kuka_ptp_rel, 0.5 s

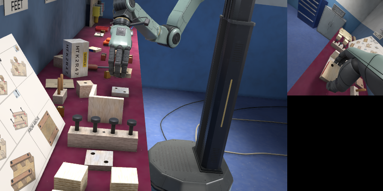R joints -46 31 90 24 -93 -35, 448 519 144, -1 -1 -100, 3 100 -1, 68, tips 20 12 149, 27 99 150, 5 99 150, -16 98 145. Torso joints 646. Base. Camera 429 1662 478, -6 -93 -35, -99 2 11

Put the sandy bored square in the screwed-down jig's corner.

PTP_REL {A1 -3.87, A2 8.32, A3 -15.23, A4 0.06, A5 6.28, A6 -2.62}
GRIP(52.8)
